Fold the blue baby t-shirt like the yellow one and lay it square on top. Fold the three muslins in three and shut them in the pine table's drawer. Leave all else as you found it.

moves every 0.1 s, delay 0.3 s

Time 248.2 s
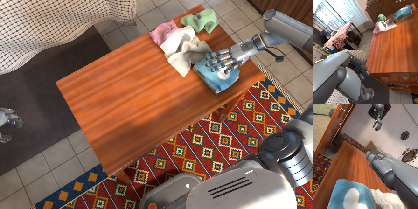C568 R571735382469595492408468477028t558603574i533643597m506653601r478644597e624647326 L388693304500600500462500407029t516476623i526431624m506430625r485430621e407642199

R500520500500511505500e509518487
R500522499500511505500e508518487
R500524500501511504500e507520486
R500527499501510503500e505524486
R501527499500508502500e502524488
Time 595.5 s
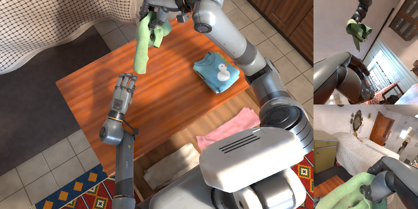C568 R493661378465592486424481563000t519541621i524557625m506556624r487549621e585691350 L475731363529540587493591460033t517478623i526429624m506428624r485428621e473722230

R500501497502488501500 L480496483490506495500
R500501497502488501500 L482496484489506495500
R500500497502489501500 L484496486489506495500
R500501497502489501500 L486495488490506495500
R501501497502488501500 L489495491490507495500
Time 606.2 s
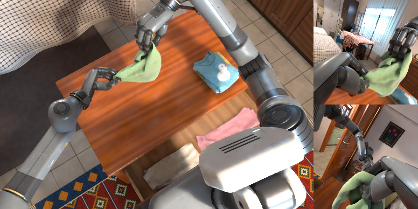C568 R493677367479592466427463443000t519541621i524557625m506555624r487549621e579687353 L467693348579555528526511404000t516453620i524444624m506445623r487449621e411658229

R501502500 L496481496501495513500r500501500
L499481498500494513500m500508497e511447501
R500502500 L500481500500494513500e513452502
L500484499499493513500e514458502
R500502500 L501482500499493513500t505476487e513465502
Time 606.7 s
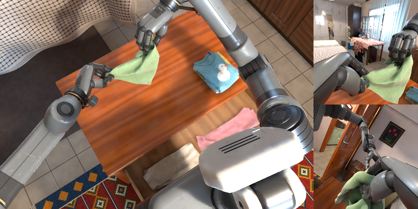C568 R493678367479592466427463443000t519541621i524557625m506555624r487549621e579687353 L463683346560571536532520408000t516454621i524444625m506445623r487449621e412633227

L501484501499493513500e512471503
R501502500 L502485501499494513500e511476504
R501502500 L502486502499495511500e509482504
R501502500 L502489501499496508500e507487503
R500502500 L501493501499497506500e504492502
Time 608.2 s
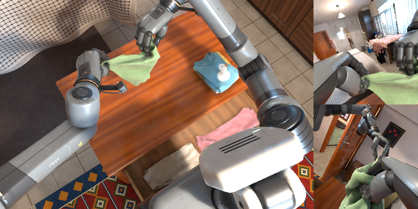C568 R493679367479592466427462443000t519541621i524558625m506555624r487549621e579688353 L463669347522588542540531414000t516453620i524444625m506446624r487450621e421607230

hold
hold
hold
hold
hold
hold
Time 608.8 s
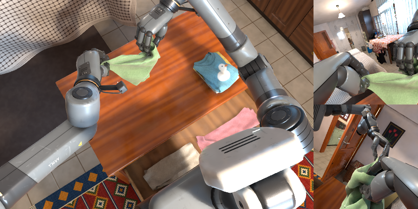C568 R493679367479592466427462443000t519541621i524558625m506555624r487549621e579688353 L463669347522588542540531414000t516453620i524444625m506446624r487450621e421607230

hold
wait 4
R500501500t502526488
R499501499t501519492i499483493m500493497r500502500
R498501499t499505499i499493497m500500499r499507500
R497501499t498494502i500501499m500504500r499507500
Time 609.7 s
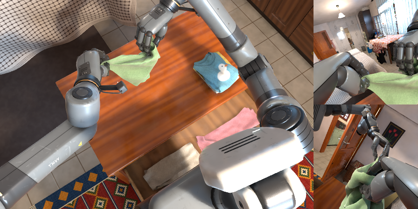C568 R493679367479592466427462443000t519541621i524558625m506555624r487549621e579688353 L463669347522588542540531414000t516453620i524444625m506446624r487450621e421607230

R497501498t497494502r499508500
R497500498t498490501i500504499m500506500r499508500
R497500498t499495501i500503500m500503501r500505500
R497500498t500494500i500505500m500505500r499506500
R498499498t500498500i500503500m500502500r500503500
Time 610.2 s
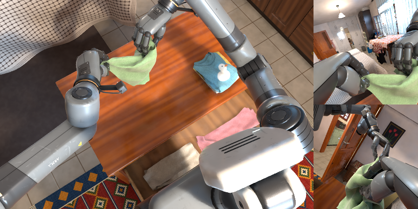C568 R492679367479592466427463443006t517537623i525559625m506558624r487556621e579688353 L463669347522588542540531414000t516453620i524444625m506446624r487450621e421607230

R498499499500501500500t500496500i500505501m500505500r500505500
Rt500499500i500502500m500502500r500502500
R500500500t500495500i500505500m500505500r500505500
R500499500t500498500i500501500m500501500r500501500
R500498500t500494500i501505500m500506500r499506500
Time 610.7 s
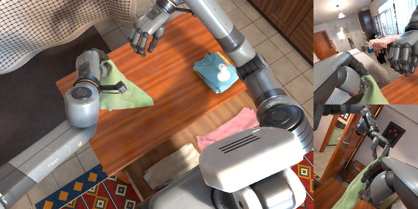C568 R490678366479592466427463443019t516529624i525565625m506564625r486564621e578687353 L463669347522588542540531414000t516453620i524444625m506446624r487450621e421607229

R500497500t500498500i500501500m500502500r500502500
R500497500t500494500i501506500m500506500r499506500
R500497500t500498500i500502500m500501500r500501500
R500496500t500494500i501506500m500506500r499506500
R500495500t500498500i500501500m500501500r500501500
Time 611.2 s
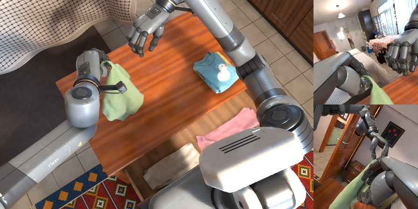C568 R490676366479592466427463443030t516524624i526570625m506570625r485570621e577687353 L463669347522588542540531414000t516453620i524444625m506446624r487450621e421607229

R500495499t500494500i501506500m500506500r499506500
R500496499t501498500i500501500m500501500r500501500
R500496500t501494500i501506500m500506500r499506500
R501495500t500499500i500501500m500501500r500501500
R503494502499502498500t500495500i500505500m500505500r500505500
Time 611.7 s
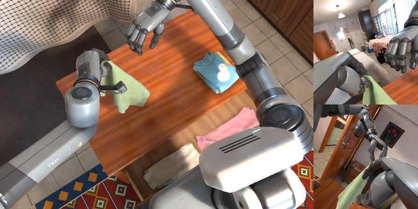C568 R490674366479592466427463443040t516518624i526575625m506575625r485575621e577686354 L463669347522588542540531414000t516453620i524444625m506446624r487450621e421607229

R507493504498505497500
R515493508498507496500
R523492513498507495500
R526492515497508495500
R525495515497508495500e521489503
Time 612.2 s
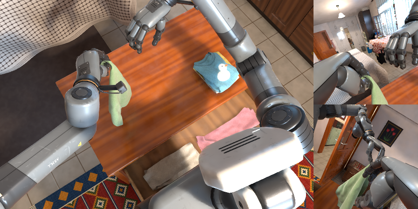C568 R492670367480592466424464446052t517512624i527581625m506581625r484581621e577684355 L463669347522588542540531414000t516453620i524444625m506446624r487450621e421607229

R519498512496508495500e519490503
R513501509494508495500t500502500r500499500e512494501
R510506507492508494500t500501500i500499500m500499500
R508510507492508495500t500502500i500498500m500498500r500498500 L500501500
R507513508492508495500t500506500i500497500
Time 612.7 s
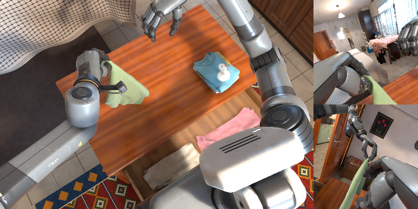C568 R504666374483592463414469460055t517511624i527582625m506582625r484582621e587680356 L463669347522588542540531414000t516453620i524444625m506446624r487450621e421607229

R507515508491508495500t500502500i500498500m500498500r500498500
R507518507491508495500t500505500i500497500m500498500r500498500
R506520507492508495500t500510498i499493499m500495499r500498500
R504521506492508495500t500501500i500499500m500499500
R504522505492508495500i500500501m500498500r500498500
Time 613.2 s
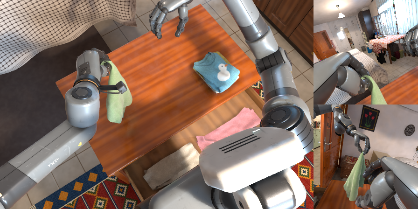C568 R509671378486586451406473479048t517516624i527580625m506580625r484580621e592682354 L463669347522588542540531414000t516453620i524444625m506446624r487450621e421607230

R503522505492508495500i500502500
R503522504492508495500i500499500r500498500
R502522503491508495500m500499500
R501522502491508496500t500501500
R500522501491508497500i500499500r500499500
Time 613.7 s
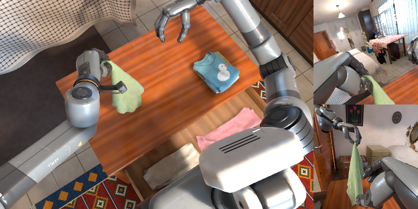C568 R511682381485579440402480498043t517518624i526577625m506577624r485578621e596686351 L463669347522588542540531414000t516453620i524444625m506446624r487450621e421607230

R500522500491509498500r500499500
R499523500491509499500m500499500 Lm500508496
R499523499491508499500m500500501r500499500
R498524498490508499500i500499500m500499500
R497525498490509499500t500501500r500499500
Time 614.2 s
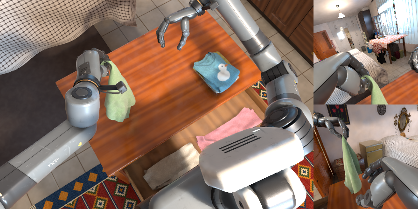C568 R512693381480568430402488516041t517518624i526576625m506576624r485576621e599690347 L463669347522588542540531414000t516453620i524444625m506446624r487450621e421607230

R496525498491508499500
R496524497492507499500t500502500i500499500r500499500
R496521497493507499500t500501500m500499500
R497518498494506499500
R497513498495504499500
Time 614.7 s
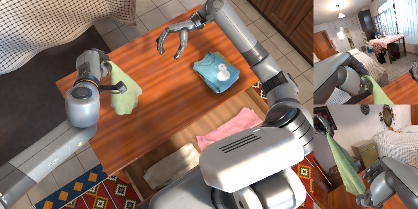C568 R510706380470555422406495533040t517519624i526575625m506575625r485575621e601697340 L463669347522588542540531414000t516453620i524444625m506446624r487450621e421607230

R498509498
R499505499499501500500
hold
R500501500
hold
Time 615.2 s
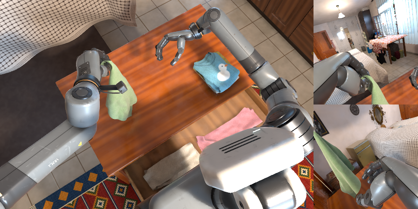C568 R508714379463547420409500542038t517520624i526574625m506574624r485574621e601700337 L463669347522588542540531414000t516453620i524444625m506446624r487450621e421607230

hold
hold
hold
hold
hold
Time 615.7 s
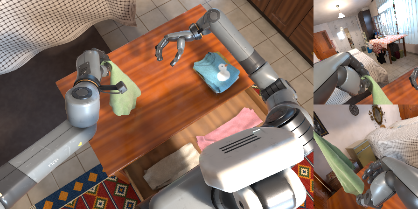C568 R508714379463547420409500542038t517520624i526574625m506574624r485574621e601701336 L463669347522588542540531414000t516453620i524444625m506446624r487450621e421607230

hold
hold
hold
hold
hold
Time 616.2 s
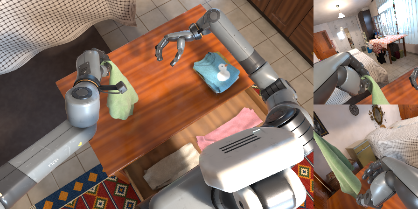C568 R508714379463547420409500542038t517520624i526574625m506574624r485574621e601701336 L463669347522588542540531414000t516453620i524444625m506446624r487450621e421607230

hold
hold
hold
hold
hold
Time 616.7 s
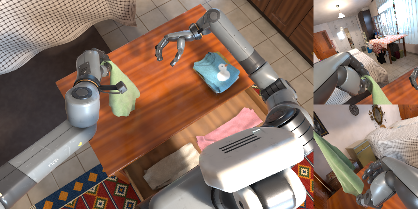C568 R508714379463547420409500542038t517520624i526574625m506574624r485574621e601701337 L463669347522588542540531414000t516453620i524444625m506446624r487450621e421607230

hold
hold
hold
hold
hold
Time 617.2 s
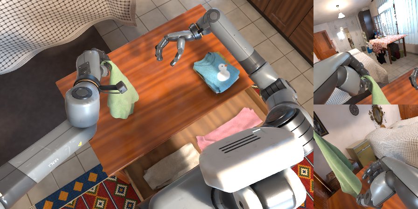C568 R508714379463547420409500542038t517520624i526574625m506574624r485574621e601701337 L463669347522588542540531414000t516453620i524444625m506446624r487450621e421607230

hold
hold
hold
hold
hold
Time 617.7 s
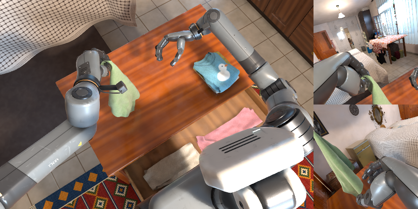C568 R508714379463547420409500542038t517520624i526574625m506574624r485574621e601701337 L463669347522588542540531414000t516453620i524444625m506446624r487450621e421607230

hold
hold
hold
hold
hold
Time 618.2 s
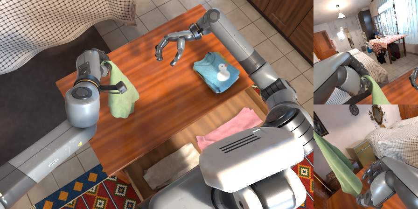C568 R508714379463547420409500542038t517520624i526574625m506574624r485574621e601701337 L463669347522588542540531414000t516453620i524444625m506446624r487450621e421607230

hold
hold
hold
hold
hold
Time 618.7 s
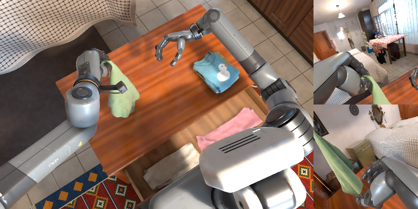C568 R508714379463547420409500542038t517520624i526574625m506574624r485574621e601701337 L463669347522588542540531414000t516453620i524444625m506446624r487450621e421607230

hold
hold
hold
hold
hold
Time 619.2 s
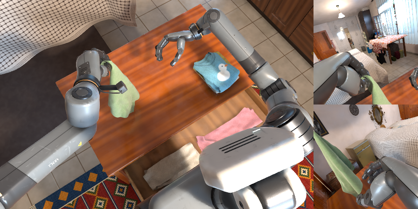C568 R508714379463547420409500542038t517520624i526574625m506574624r485574621e601701337 L463669347522588542540531414000t516453620i524444625m506446624r487450621e421607230

hold
hold
hold
hold
hold
hold
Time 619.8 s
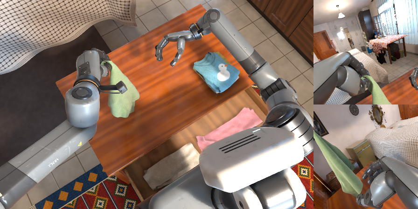C568 R508714379463547420409500542038t517520624i526574625m506574624r485574621e601701337 L463669347522588542540531414000t516453620i524444625m506446624r487450621e421607230

hold
hold
hold
hold
hold
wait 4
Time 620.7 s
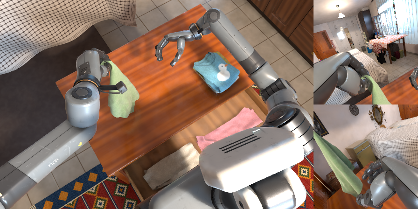C568 R508714379463547420409500542038t517520624i526574625m506574624r485574621e601701337 L463669347522588542540531414000t516453620i524444625m506446624r487450621e421607230

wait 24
L500501500500501500500
R499501501 L501500500500503500500
R498501501 L501500500500504501500
R497500501 L501500500500506501500
R496500502 L502499501500508501500
R496500503 L502499501500509502500
R496500503 L503499501501510502500
R496500503 L503499500501510501500
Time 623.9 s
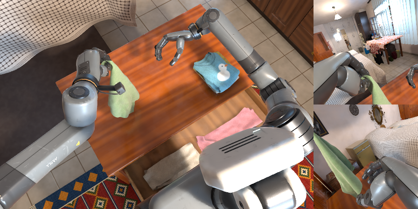C568 R507714379463547420409500542038t517520624i526574625m506574624r485574621e600700337 L463668347524588541534532411000t516453620i524444625m506446624r487450621e420608229

R495499502 L502499500500510501500
R495499502 L503499501500511502500t505477488
R496500503 L503499501501511502500
R496500503 L503499501501510502500
R495500503 L503499501500510502500
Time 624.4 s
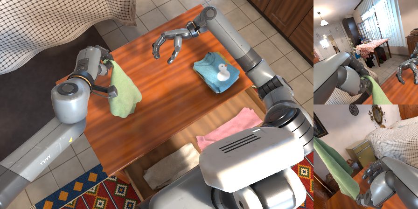C568 R504713381463547420409500542038t517520624i526574625m506574624r485574621e598700339 L465667347529589536516533407000t516453620i524444625m506445624r487450621e420608228

R495500502 L503498501500511501500i498519491
R496500502 L503499501500511501500
R496499503 L503499501500510502500
R495499503 L503499501500510502500
R495500503 L504499500500511502500
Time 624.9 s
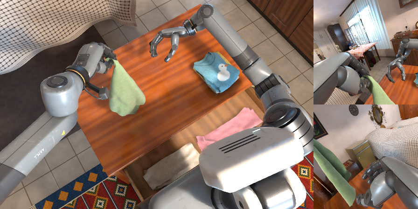C568 R502713382463547420409500542038t517520624i526574625m506574624r485574621e595699340 L467666347533589531496534406000t516453620i524444625m506445624r487450621e422606229

R496500503 L503499501501510502500
R496500502 L503499501500509501500
R496500502 L503499501500508501500
R497500502 L502499500500507501500e500501504
L501500500500505501500
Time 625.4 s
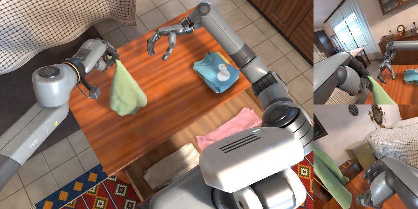C568 R500712384463547420409500542038t517520624i526574625m506574624r485574621e593698342 L468664348535590525476534409000t515453620i524444625m506445624r487450621e424602233

R499501501 L500501500500503500500
hold
hold
hold
hold
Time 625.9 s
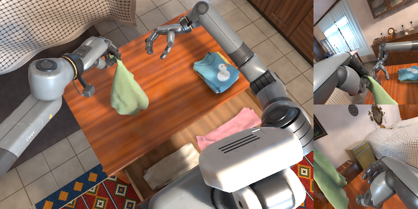C568 R498711385463547420409500542038t517520624i526574625m506574624r485574621e592698343 L469664348536591521465534413000t515452620i524445625m506444624r487450621e424602235

hold
hold
hold
hold
hold
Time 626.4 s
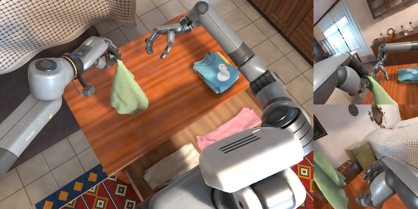C568 R498712385463547420409500542038t517520624i526574625m506574624r485574621e592698343 L469664348536591521465534413000t515452620i524445625m506444624r487450621e424602235

hold
hold
hold
hold
hold
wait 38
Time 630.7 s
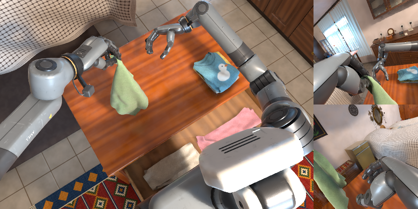C568 R498712385463547420409500542038t517520624i526574625m506574624r485574621e592698343 L469664348536591521465534413000t515452620i524445625m506444624r487450621e424602235

hold
hold
hold
hold
hold
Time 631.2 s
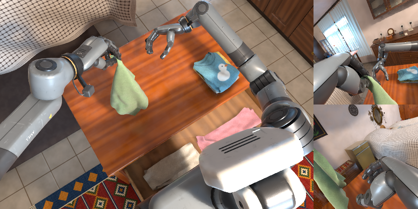C568 R498712385463547420409500542038t517520624i526574625m506574624r485574621e592698343 L469664348536591521465534413000t515452620i524445625m506444624r487450621e424602235

hold
hold
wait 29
R499501499 L500501500500501500500
L500501500500503500500e498503501
R499501498 L499501500501504500500e497505502
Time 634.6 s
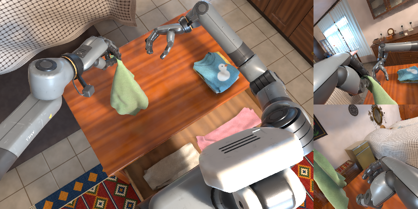C568 R498712385463547420409500542038t517520624i526574625m506574624r485574621e592698343 L469664348536591521465534413000t515452620i524445625m506444624r487450621e424602235

R498501497 L498502500501505500500e497504502
R497501496499500500500 L498501500500506500500
R497501496 L498501500500507500500e498504505
R497501496 L498501500501508500500
R496501496499500501500 L498501500501509500500e497506506
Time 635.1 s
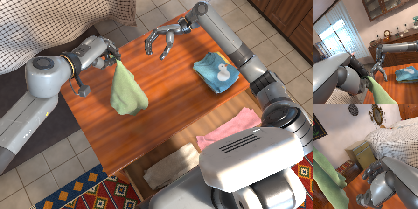C568 R497711384463547420409500542038t517520624i526574625m506574624r485574621e592698342 L469664348538591519459535415000t515452620i524445625m506444624r487450621e423604236

R496501496 L498501500501509500500
R496501496 L498502500500508501500e497505507
R496501495 L498501501500508500500
R497501495499500500500 L498501500501508500500
R497501496 L498501500501509500500
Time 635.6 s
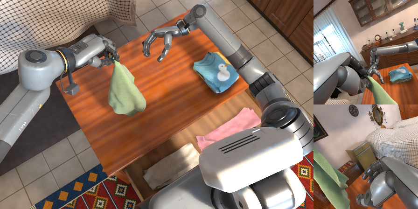C568 R495711382462545419409500542038t517520624i526574625m506574624r485574621e591699342 L468664348540591514446536423000t515452620i524445624m506444624r487450621e421607240

R496501496 L498501500500509500500
R496501496499500501500 L498501501500508500500
R496501496 L498501501501508500500
R496501496 L498501500501509500500
R497501495 L498501500501509500500
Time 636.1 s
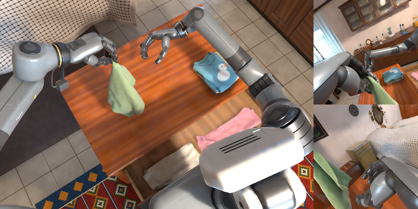C568 R493711379462544419409500542038t517520624i526574625m506574624r485574621e591700341 L467664348542591508435536433000t515452620i524445624m506444624r487450621e420609245

R497501495499500500500 L498501500500508500500
R497501496 L498501500500508500500
R496501496 L499501500501509501500
R496502496499500501500 L498501500501509501500
R496501495 L498501500500508500500
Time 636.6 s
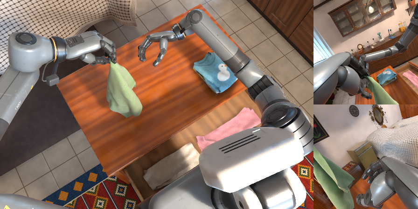C568 R491711377462543418409500542038t517520624i526574625m506574624r485574621e591701340 L466664348543590502425537445000t515452620i524445624m506444624r487450621e421610250

R496501495 L498502500500508500500
R497501496 L498501500501508500500
R497501496499500500500 L499501501501508500500
R497501497 L499501501500507500500
R498501497 L499501500500506500500
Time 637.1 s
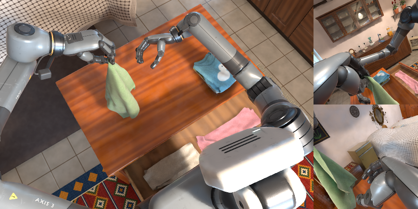C568 R489711375462542418409500542038t517520624i526574625m506574624r485574621e590702339 L465664348542591497417537459000t515452620i524445624m506444625r487450621e422612256

R499501498 L499501500500504500500
R499501499 L500501500500502500500
hold
hold
hold
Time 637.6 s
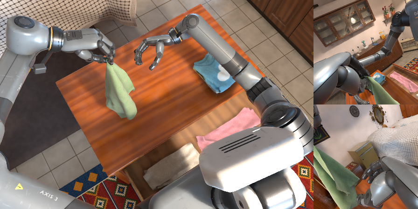C568 R488711373462541417409500542038t517520624i526574625m506574624r485574621e590703338 L464664348542591493413538468000t515452620i524446624m506443625r487450621e423614261

hold
hold
R500501499
hold
hold
hold
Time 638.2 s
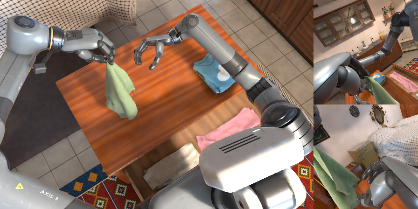C568 R488711373462541417409500542038t517520624i526574625m506574624r485574621e590703339 L464664348542591493413538468000t515452620i524446624m506443625r487450621e423614262

hold
hold
hold
hold
hold
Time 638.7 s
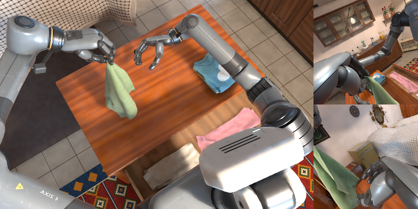C568 R488711373462541417409500542038t517520624i526574625m506574624r485574621e590703338 L464664348542591493413538468000t515452620i524446624m506443625r487450621e423614262

hold
hold
hold
hold
hold
hold
